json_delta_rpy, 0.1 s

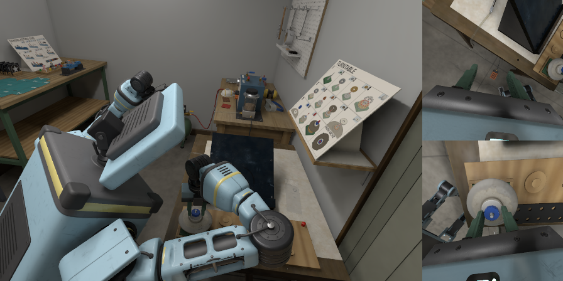R 391 -118 101, 0 0 -100, 83 -56 0, 38. L 484 272 280, 38 -19 -91, -42 -91 1, 65. Base. Camera 26 -569 756, 58 64 -51, 77 -63 8

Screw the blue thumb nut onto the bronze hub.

{"right": {"rotation": {"roll": 0.1, "pitch": 0.1, "yaw": 12.0}}}
